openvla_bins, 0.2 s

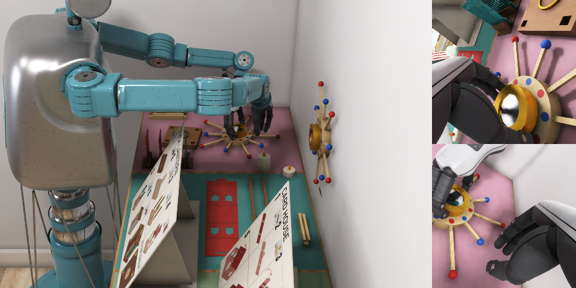R 138 -45 1906, -4 86 50, 45 -43 78, 20, tips 16 29 124, 21 64 126, 4 65 125. L 72 -51 2041, 22 89 40, 47 -46 76, 66, tips 19 -6 125, 20 -88 125, 3 -85 125. Base. Camera 1067, 1 -85 -52

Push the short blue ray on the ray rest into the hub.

128 128 128 128 128 128 54 128 128 128 128 128 128 128 128 128 128 128 128 128 128 128 186 128 129 128 128 126 128 128 126 128 128 128 128
